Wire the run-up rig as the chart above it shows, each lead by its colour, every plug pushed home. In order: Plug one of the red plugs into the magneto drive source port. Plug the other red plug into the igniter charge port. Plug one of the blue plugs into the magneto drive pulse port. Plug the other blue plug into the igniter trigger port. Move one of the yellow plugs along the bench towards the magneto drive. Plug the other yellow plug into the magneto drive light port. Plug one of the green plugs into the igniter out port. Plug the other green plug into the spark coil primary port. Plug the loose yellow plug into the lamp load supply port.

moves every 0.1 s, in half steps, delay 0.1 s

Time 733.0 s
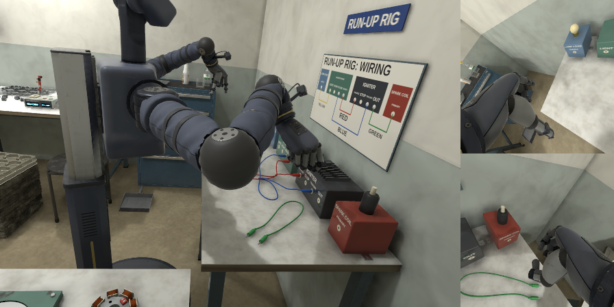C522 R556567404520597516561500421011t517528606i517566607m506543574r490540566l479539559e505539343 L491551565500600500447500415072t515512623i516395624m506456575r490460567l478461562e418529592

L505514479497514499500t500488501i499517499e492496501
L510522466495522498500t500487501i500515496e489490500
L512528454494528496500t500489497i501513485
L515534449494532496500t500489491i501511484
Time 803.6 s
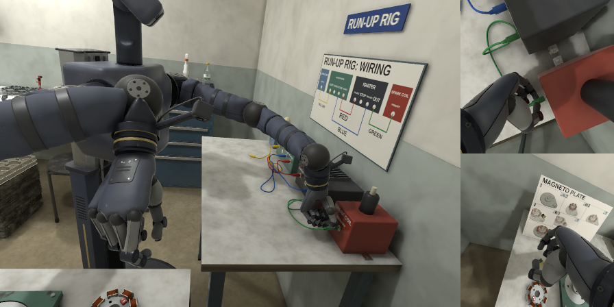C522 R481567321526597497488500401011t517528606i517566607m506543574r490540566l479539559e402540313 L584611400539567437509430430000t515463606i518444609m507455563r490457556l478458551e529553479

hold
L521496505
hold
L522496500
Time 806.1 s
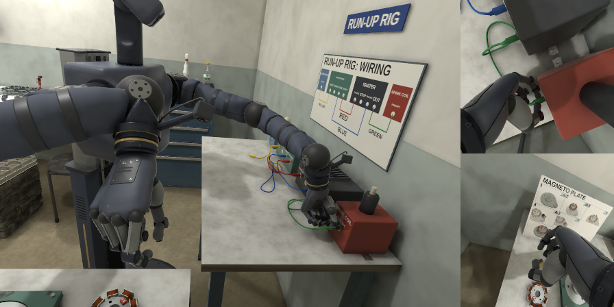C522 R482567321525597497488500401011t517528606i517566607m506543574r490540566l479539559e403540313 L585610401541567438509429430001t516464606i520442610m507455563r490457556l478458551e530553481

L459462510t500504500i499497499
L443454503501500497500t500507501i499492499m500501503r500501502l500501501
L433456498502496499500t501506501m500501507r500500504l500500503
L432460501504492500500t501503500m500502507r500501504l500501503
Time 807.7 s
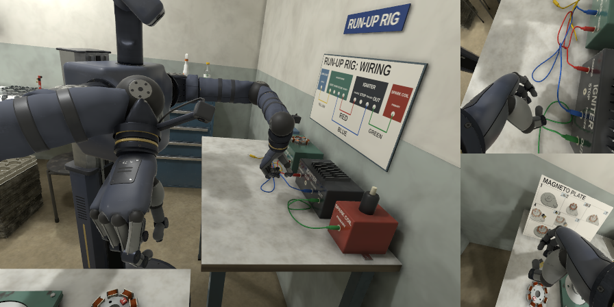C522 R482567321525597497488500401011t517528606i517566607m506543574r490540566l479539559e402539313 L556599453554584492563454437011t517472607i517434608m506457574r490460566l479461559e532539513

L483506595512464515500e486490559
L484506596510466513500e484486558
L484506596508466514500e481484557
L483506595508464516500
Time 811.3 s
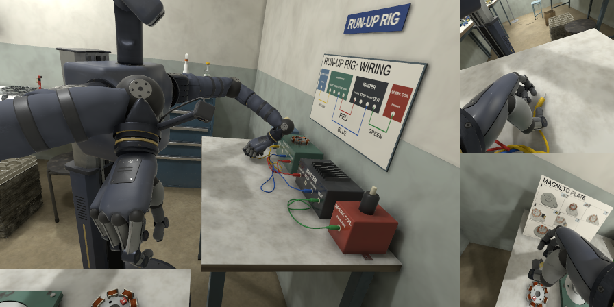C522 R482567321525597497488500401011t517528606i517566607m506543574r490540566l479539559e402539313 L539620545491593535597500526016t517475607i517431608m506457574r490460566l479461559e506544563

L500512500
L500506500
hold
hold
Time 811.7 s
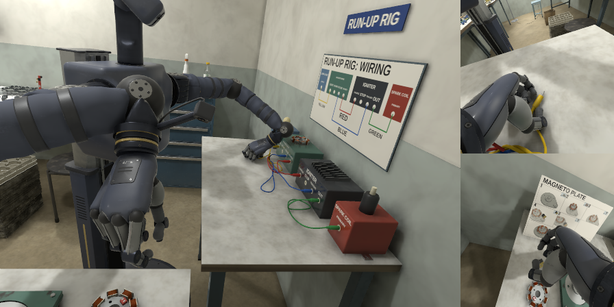C522 R482567321525597497488500401011t517528606i517566607m506543574r490540566l479539559e402539313 L539623545491593535597500526015t517475607i518432608m506457574r490460566l479461559e507545562

Lt500495500i500505500
L500500500498500501500
Li500505500
Lt500498500i501505500
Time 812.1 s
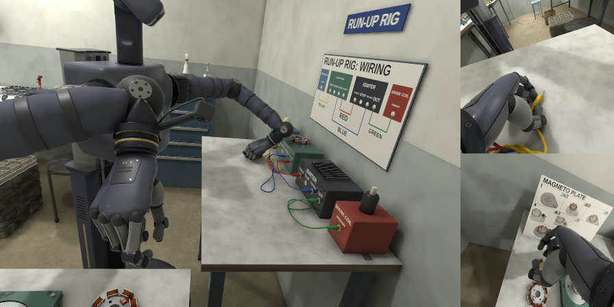C522 R482567321525597497488500401011t517528606i517566607m506543574r490540566l479539559e402539313 L539623545491594534597500526010t518471607i518436608m506457574r490460566l479461559e507545562

Li501505500
Lt500498500i501505500
Lt500497500i500505500
Lt500499499i500502499
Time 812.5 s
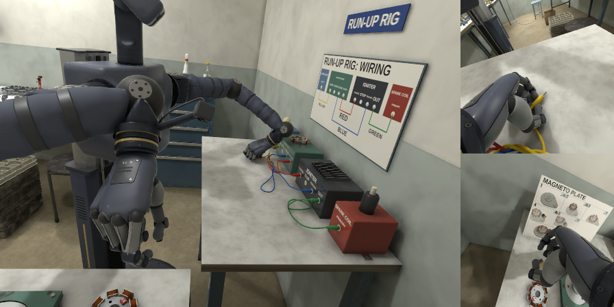C522 R482567321525597497488500401011t517528606i517566607m506543574r490540566l479539559e402539313 L539623545491594534597500526005t518469607i519441608m506457574r490460566l479461559e507545562

Lt500495497i501505496m500500498r500500497l500500498
Lt501491495i502508494m500500497
L500496500t501490495i502509495m500500497r500500497l500500497
L500488500t501492497i501508497m500500497r500500497
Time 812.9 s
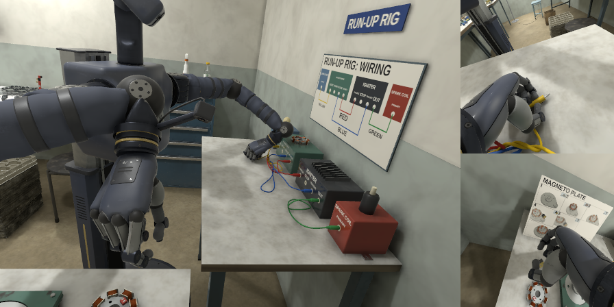C522 R482567321525597497488500401011t517528606i517566607m506543574r490540566l479539559e402539313 L539623545491594534597500526000t518466605i519444606m506457571r490460564l479461558e507545562

L500480500t501497500i500504499m500500497r500500497l501499498
L500472500m500500497r500500497l501499498
L500466500m500500497r500500497l500499498
L498462501t500496498i501506497m500500497l500500498
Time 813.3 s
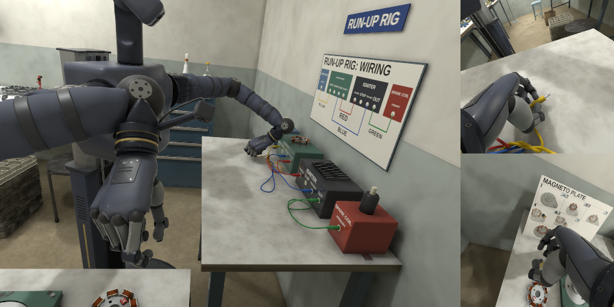C522 R482567321525597497488500401011t517528606i517566607m506543574r490540566l479539559e402539313 L539618545491594534597500526000t518466606i519444607m506457568r490460560l479460555e506544563

L500470500t500495498i501506498m500500497r500499497l500500498
L499486498
Lm500499498l500499498
L500500500
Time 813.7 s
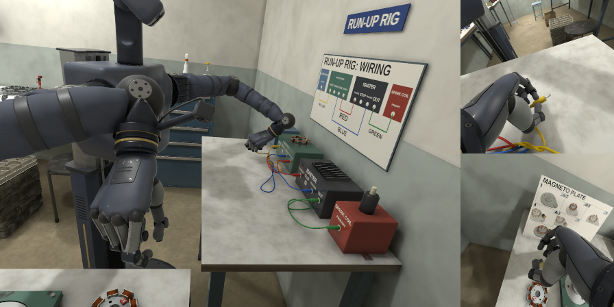C522 R482567321525597497488500401011t517528606i517566607m506543574r490540566l479539559e402539313 L539613544491594534597500526000t518466606i519445608m506457564r490459557l479459552e504542564

Lm500499499r499499499
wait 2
L502494516500508500500
L502488532500514500500
L501482542500518500500
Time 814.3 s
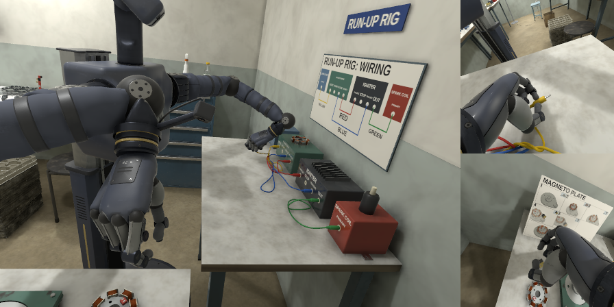C522 R482567321525597497488500401011t517528606i517566607m506543574r490540566l479539559e402539313 L539613546492594534597500524001t518466606i519445608m506455563r490458556l478458551e504542565

L502480549499522498500
L501482551499526498500
L503484551500528500500
L501488551500530500500
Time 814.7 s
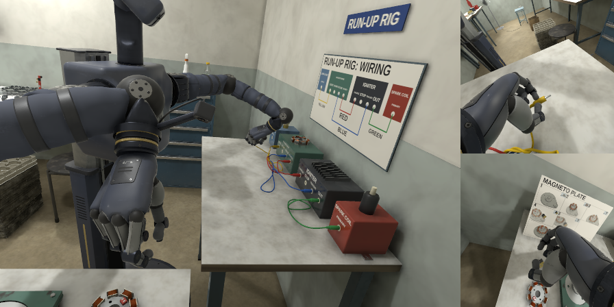C522 R482567321525597497488500401011t517528606i517566607m506543574r490540566l479539559e402539313 L540609556498594534600499508001t518466606i519445608m506455563r490458556l478458551e499541568

L499492552501534497500
L497494553500536496500
L496496551500536496500
L496496551500536496500
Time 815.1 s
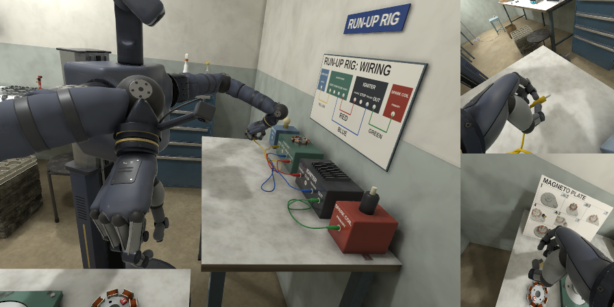C522 R482567321525597497488500401011t517528606i517566607m506543574r490540566l479539559e402539313 L540607569510594533598497479001t518466606i519445608m506455563r490458556l478458551e490541574

L497496553499536496500
L498494555499536496500
L497494553500536496500
L495496553499536496500
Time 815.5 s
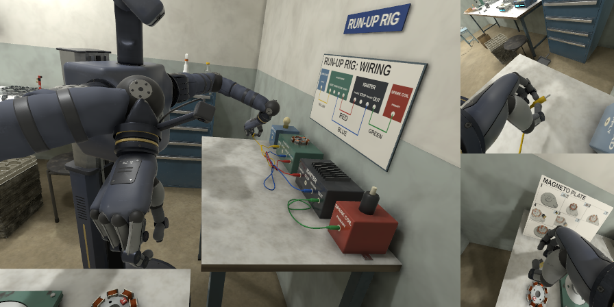C522 R482567321525597497488500401011t517528606i517566607m506543574r490540566l479539559e402539313 L540606581521594528588494453001t518466606i519445608m506455563r490458556l478458551e479542579

L496496555499536496500i501505497r500499499
L498496555499534496500t501493497i501506496e443514514
L498496550499534496500t501492496i501508495e446520510
L498496544499530498500t501494497i501505497
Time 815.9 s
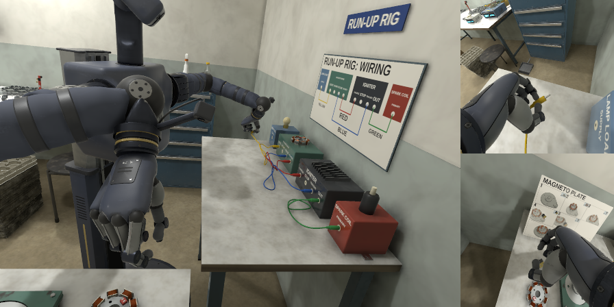C522 R482567321525597497488500401011t517528606i517566607m506543574r490540566l479539559e403540313 L540605591529594520574492434001t518466606i519445608m506455563r490457556l478458551e470544582

L497498537499526498500
L498500522
L500498506500504500500
hold
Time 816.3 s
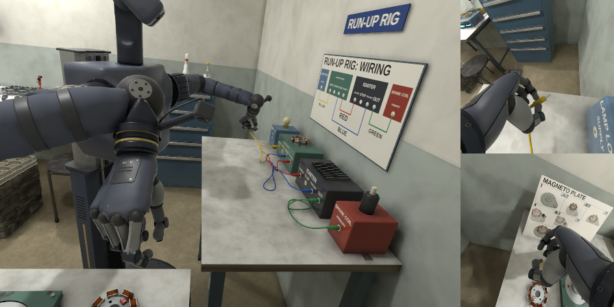C522 R482567321525597497488500401011t517528606i517566607m506543574r490540566l479539559e403539313 L540605598533593514561490421001t518466606i519445608m506455563r490457556l478458551e462546584

hold
L503498497497508497500
L507496495492518495500
L506496493488524496500
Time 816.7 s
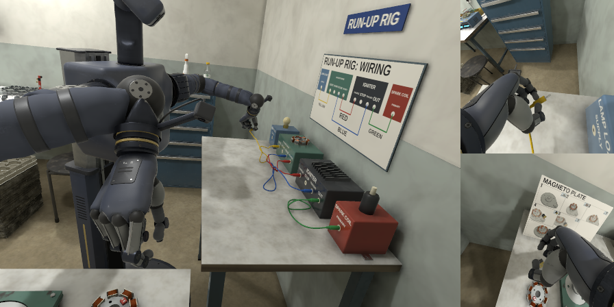C522 R482567321525597497488500401011t517528606i517566607m506543574r490540566l479539559e402539313 L541604598534593511557488419001t518466606i519445608m506455563r490457556l478458551e460547584

L505498492483528496500
L503502492483528496500
L503502490484528498500
L500504489484530498500
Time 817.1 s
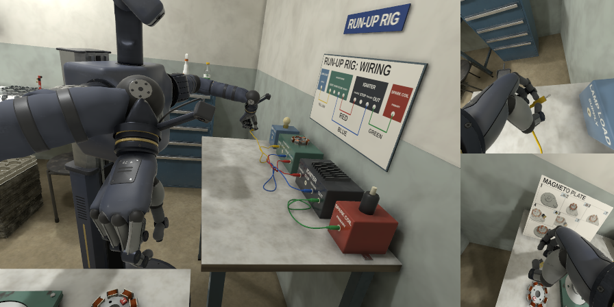C522 R482567321525597497488500401011t517528606i517566607m506543574r490540566l479539559e402539313 L542604596537593494541478412001t518466606i519445608m506455563r490457556l478458551e455548584

L501504491482530498500e474514499
L501504491482528498500e482516498
L503504490483528500500
L506508493486524501500
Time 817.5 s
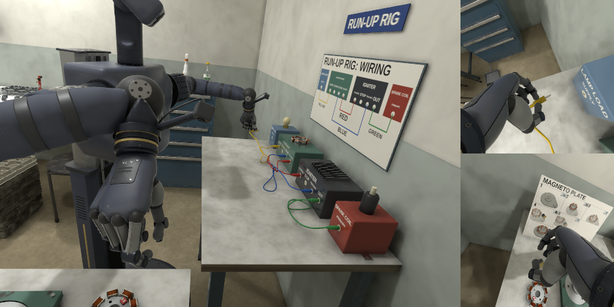C522 R482567321525597497488500401011t517528606i517566607m506543574r490540566l479539559e403540313 L542605592535590474521466408001t518466606i519445608m506455563r490457556l478458551e450550584

L511510496489520500500
L520512496494512500500
L526516501496506501500
L529518502
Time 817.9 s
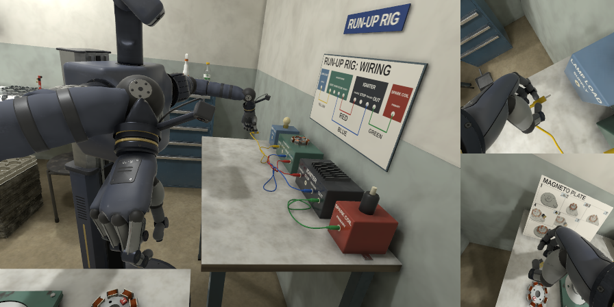C522 R481567321525597497488500401011t517528606i517566607m506543574r490540566l479539559e402539313 L545607591529588461507458410001t518466606i519445608m506455563r490457556l478458551e453549584

L529516504
L525514503
L519512504
L511506502
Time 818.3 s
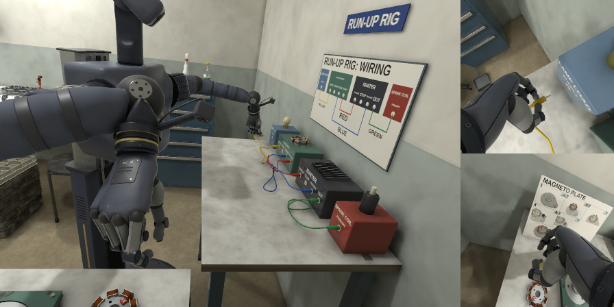C522 R482567321525597497488500401011t517528606i517566607m506543574r490540566l479539559e402539313 L551611591528588461507457410001t518466606i519445608m506455563r490457556l478458551e458548584

hold
hold
hold
L509500501500504504500
